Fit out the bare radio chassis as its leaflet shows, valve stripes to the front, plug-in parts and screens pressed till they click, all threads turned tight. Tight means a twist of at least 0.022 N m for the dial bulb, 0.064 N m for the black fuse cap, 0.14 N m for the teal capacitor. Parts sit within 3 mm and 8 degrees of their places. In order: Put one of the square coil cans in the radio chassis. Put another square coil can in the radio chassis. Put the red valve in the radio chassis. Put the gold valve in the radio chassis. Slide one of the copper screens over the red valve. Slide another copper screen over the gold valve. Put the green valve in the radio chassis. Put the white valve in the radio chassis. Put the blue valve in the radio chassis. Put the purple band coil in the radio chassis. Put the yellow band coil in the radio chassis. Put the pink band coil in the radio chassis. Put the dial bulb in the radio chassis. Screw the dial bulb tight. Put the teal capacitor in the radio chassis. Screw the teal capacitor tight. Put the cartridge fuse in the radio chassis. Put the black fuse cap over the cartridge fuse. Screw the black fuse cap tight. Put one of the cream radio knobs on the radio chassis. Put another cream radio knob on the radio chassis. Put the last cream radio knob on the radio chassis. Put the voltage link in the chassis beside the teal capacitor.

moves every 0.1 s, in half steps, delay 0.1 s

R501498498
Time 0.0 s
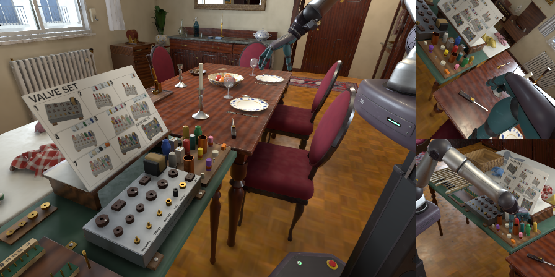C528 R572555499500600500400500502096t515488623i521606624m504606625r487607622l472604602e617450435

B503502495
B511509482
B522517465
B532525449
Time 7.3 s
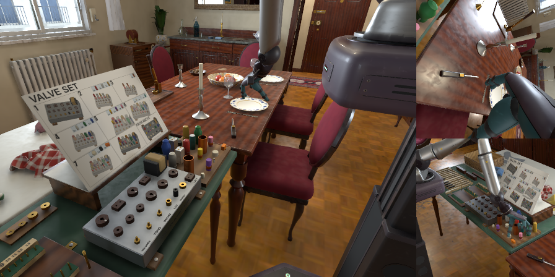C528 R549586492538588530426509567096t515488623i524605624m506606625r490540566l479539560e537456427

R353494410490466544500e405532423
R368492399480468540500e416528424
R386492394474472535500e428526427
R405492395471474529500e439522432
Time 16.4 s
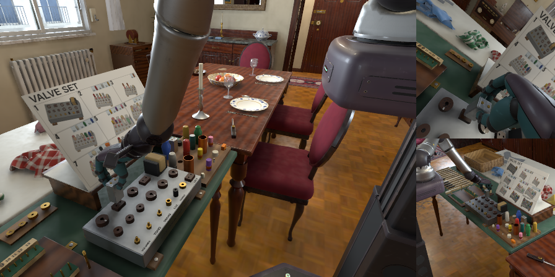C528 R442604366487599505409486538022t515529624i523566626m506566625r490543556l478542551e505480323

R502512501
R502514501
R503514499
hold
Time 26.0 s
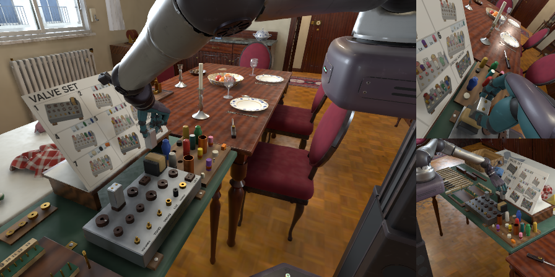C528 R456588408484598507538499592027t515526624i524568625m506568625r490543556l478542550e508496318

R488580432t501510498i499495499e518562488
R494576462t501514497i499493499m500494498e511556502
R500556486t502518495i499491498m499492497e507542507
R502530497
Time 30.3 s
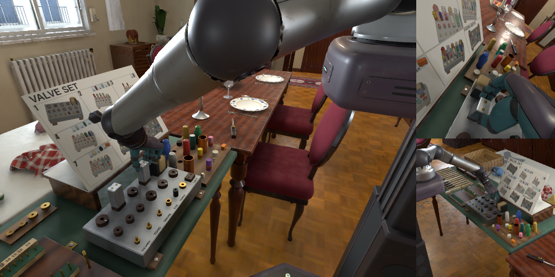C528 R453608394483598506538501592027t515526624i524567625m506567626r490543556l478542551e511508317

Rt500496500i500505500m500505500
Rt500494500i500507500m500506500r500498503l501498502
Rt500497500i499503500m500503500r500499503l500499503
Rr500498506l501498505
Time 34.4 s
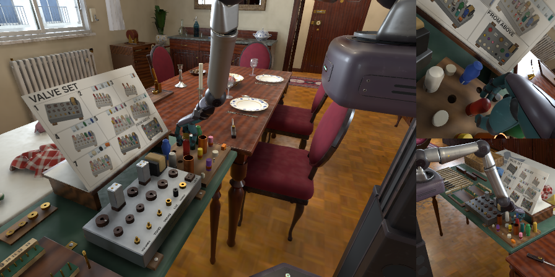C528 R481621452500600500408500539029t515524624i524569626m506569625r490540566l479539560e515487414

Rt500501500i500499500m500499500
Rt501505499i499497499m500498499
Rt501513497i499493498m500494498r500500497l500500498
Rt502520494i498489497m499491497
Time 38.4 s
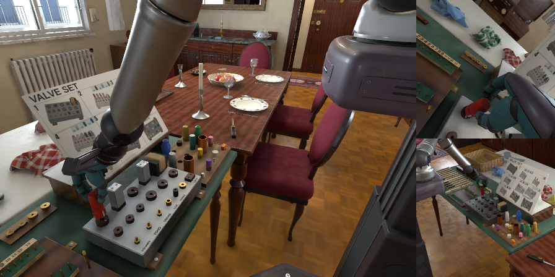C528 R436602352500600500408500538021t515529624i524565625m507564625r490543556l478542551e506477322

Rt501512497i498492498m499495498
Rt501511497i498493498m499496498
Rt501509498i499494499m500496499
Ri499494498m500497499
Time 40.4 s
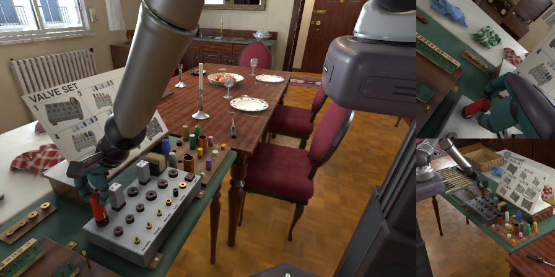C528 R436605353499600499408500538021t515528624i524565625m506564625r490543556l478542551e505479323

R504502501t502521493i498488497m500492497r500499501l500500501
R504504501t503532486i497483494m500486494
R504508501t504534485i497482493
R502514501i497480493m499484493r500501499l501500500
R504518501
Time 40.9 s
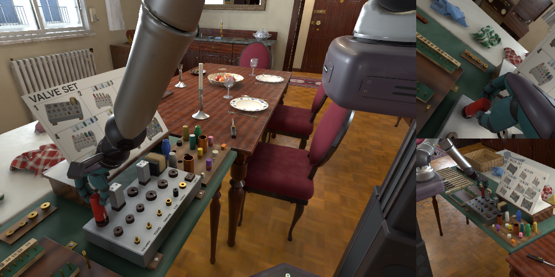C528 R436605353499600499408499538019t515530623i524565625m507564625r490542557l478542552e505480323

R504522501
R507526500498500499500
R507528500t505531487
R509528501t505531487i496482494
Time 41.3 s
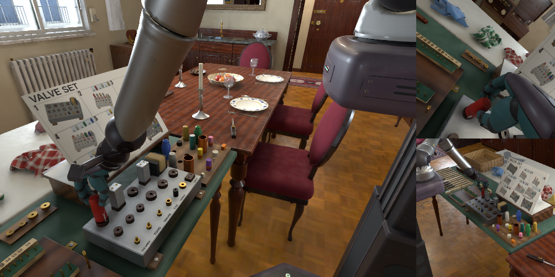C528 R435607353498600499407499538019t514531623i525565625m506564625r490543556l478542551e505481323

R507520500
R506510502
R505502503
R503496502
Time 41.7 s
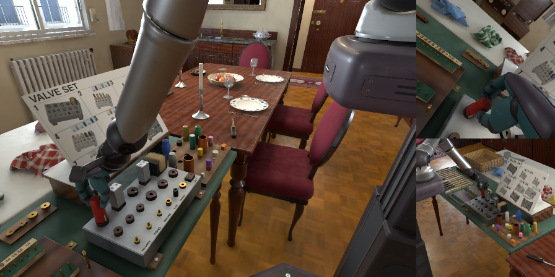C528 R436607353498600498407499538019t514530623i524565625m506564624r490543556l478542551e505482324

R503492502t505533486i498481493
R503492502
Rt505532487i497482494
Rt504530488i496483495m500485494
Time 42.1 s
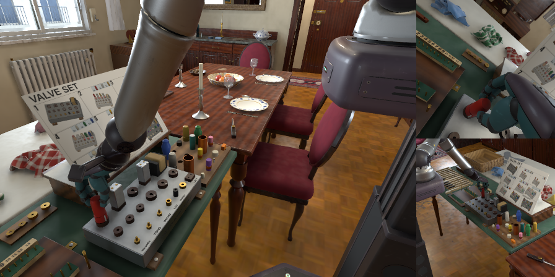C528 R436607353499600498407500538019t514530623i525564625m506563625r490543556l478542551e505481324

Rt504529489i496484495m500486494
Rt504527490i497484495m500487495l500500499
Rt504525491i498486495m499488495
Rt502513497i499493498m500494498
Rt500501500i499500500m501500500l500500501
Rt500498500i500502500m500502500
Rt500497499i500504500m500504500
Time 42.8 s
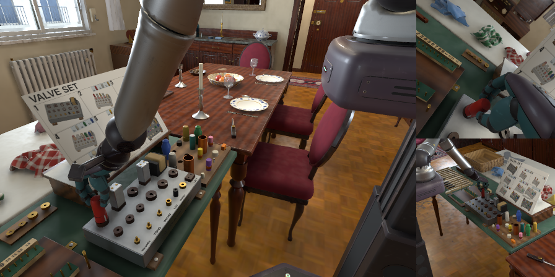C528 R436607353499600498407500538022t514528624i524565626m506564625r490543556l478542551e505480324

Rt500494499i500507499m500507499r500499502l500500501
Rt501495500i500505500r500496504l501498505
Rt501497501i500502500m500503500r500499505l501499504
Rr500499503l501497504
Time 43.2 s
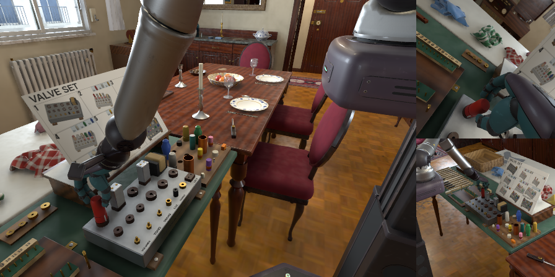C528 R436606353499600498407500538034t514522624i524572625m507571625r490541558l478541553e505480324

R505486503r500500502l501498503
R506464509t500501500r500500502
R512448532r500500502
R523446566500504500500r500500502l500501501
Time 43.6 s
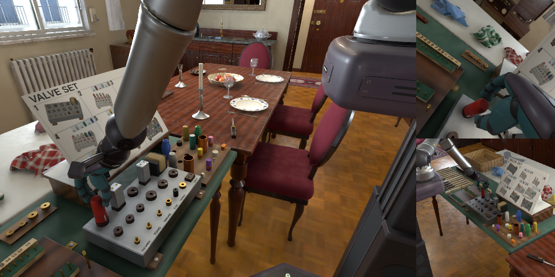C528 R436605353499600498407500538035t515522625i524572626m506572625r490541562l479538558e505478324

R536462604500506500500r500500502
R543482626500510500500r500500502l500501501
R547498638500510500500r500500502e477486595
R548508639500512500500e479498595
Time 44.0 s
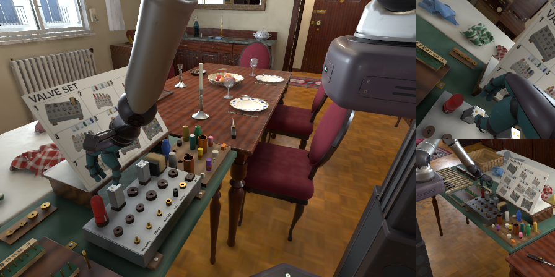C528 R440598367499600499409500540034t515522624i524572626m506571625r490541565l479539559e502469335

R550512640500512500500e482502601
R550512640500512500500
R549512642500512500500
R547512641500512500500
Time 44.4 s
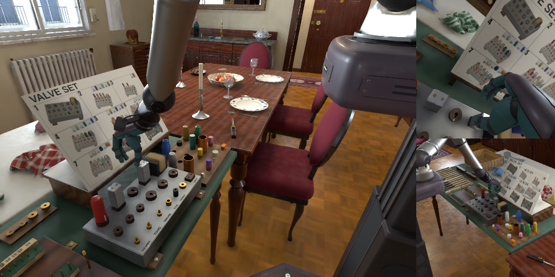C528 R448600390499600499412500547034t515522624i524572626m506571625r490541566l479539559e499469351

R548512639500512500500
R548510639500512500500
R548510639500512500500
R549512642500512500500
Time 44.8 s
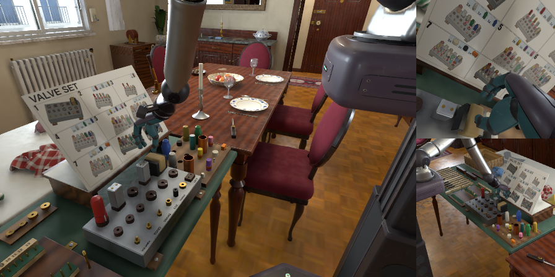C528 R455602413499600499415500552034t515522624i524572626m506571625r490541566l479539559e499470371

R549512642502512501500
R547512641500512500500e538520612
R548510639501510498500e545522612
R548510639501510498500
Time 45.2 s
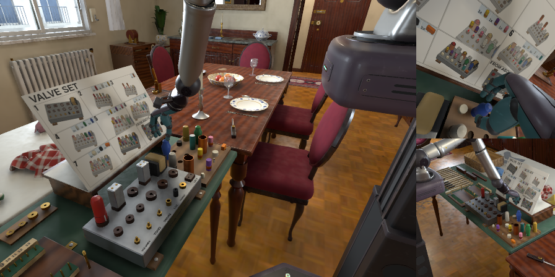C528 R462604436499600499419500558034t515522624i524572626m506571625r490541566l479539559e504472391

R547510641502512501500
R549512642502512501500
R547514638500512500500
R546516635500512500500
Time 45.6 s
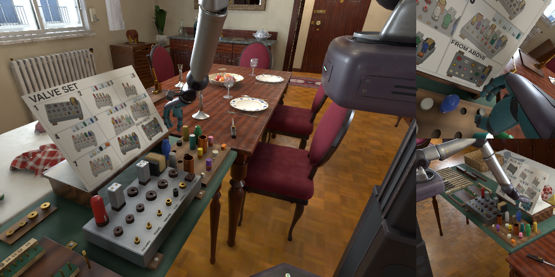C528 R469606459500600500422500563034t515522624i524572626m506571625r490541566l479539559e513476410

R541520617
R532528592502506501500
R523528559
R511520529
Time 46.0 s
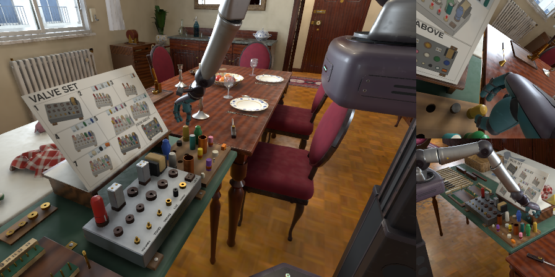C528 R476610480500600499426501567034t515522624i524572626m506571625r490541566l479539559e529483428

hold
hold
hold
hold
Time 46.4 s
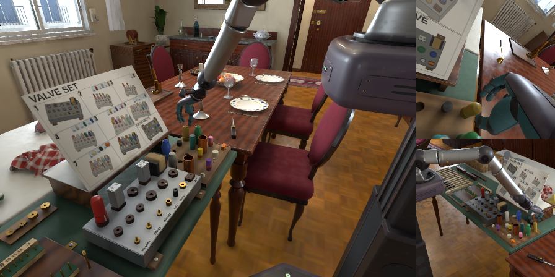C528 R477613484500600500426500568034t515522624i524572626m506571625r490541566l479539559e533487431

hold
hold
R501498496
R499498494
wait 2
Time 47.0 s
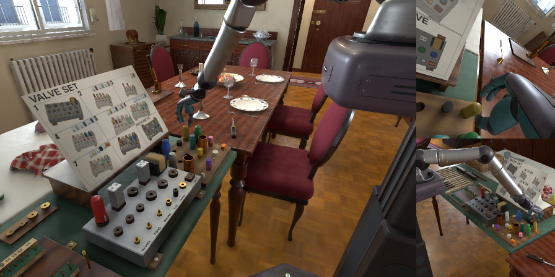C528 R477613483500600500426500568034t515522624i524572626m506571625r490541566l479539559e533487431

hold
R504516498
R504534498
R504548498
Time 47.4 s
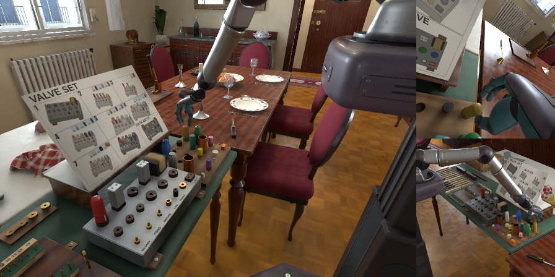C528 R477614483500600500426500568034t515522624i524572626m506571625r490541566l479539559e532488431

R501546498
R501532498
hold
hold
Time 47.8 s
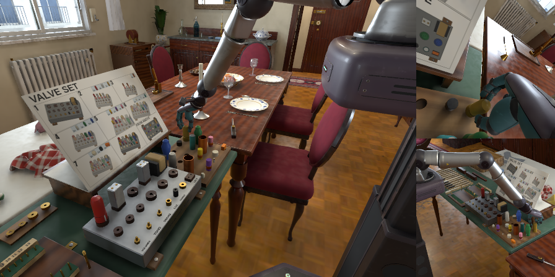C528 R477621483500600500426500568034t515522624i524572626m506571625r490541566l479539559e533495431

hold
Rt500505500i500494500m500495500
hold
Rt500505500i500494500m500495500
Rm500499500
